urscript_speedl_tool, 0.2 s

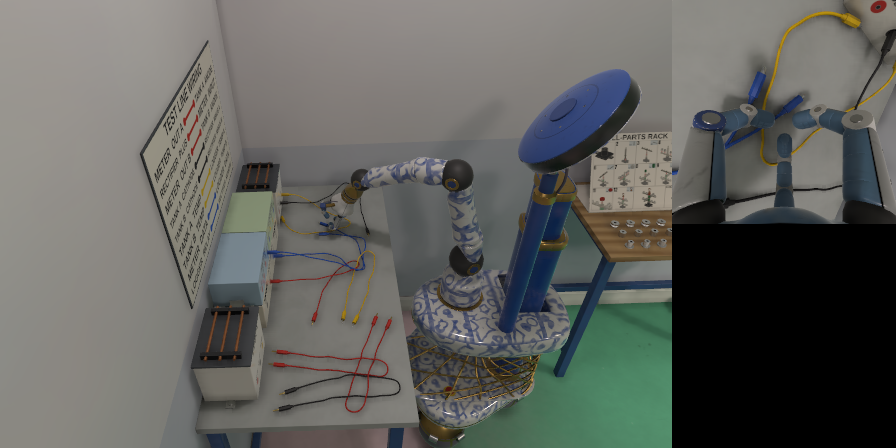R -56 1096 1383, -45 86 24, 6 -24 97, 23, tips 0 -20 133, 17 9 132, -16 10 133. Base. Camera 1134, -2 63 78, 100 3 0

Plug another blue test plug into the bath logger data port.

speedl(in_tool([0.021, 0.005, 0.084, 0.26, 0.06, -0.17]), a=5)
rq_move(213)
set_thumb([0.000, 0.000, 0.000])
set_index([0.000, 0.000, 0.000])
set_middle([0.000, 0.000, 0.000])
set_base([0.000, 0.000, 0.00])
